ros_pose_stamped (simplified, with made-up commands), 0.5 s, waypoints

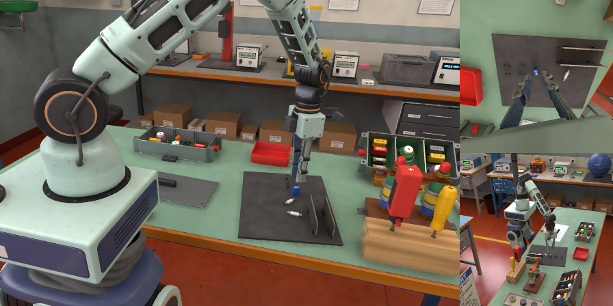R 423 -369 86, -1 0 -100, -88 -47 1, 26. Base. Camera -426 -371 555, 87 20 -45, 24 -97 3
pose: {position: {x: 0.4229, y: -0.3688, z: 0.0865}, orientation: {x: 0.856, y: -0.516, z: -0.003, w: 0.002}}
gripper: {position: 0.0259}
base: {forward: 0.0000, left: 0.0000, turn_left: 0.000}

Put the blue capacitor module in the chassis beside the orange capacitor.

pose: {position: {x: 0.4234, y: -0.3694, z: 0.0457}, orientation: {x: 0.850, y: -0.528, z: 0.000, w: -0.001}}
base: {forward: -0.0002, left: -0.0002, turn_left: 0.000}
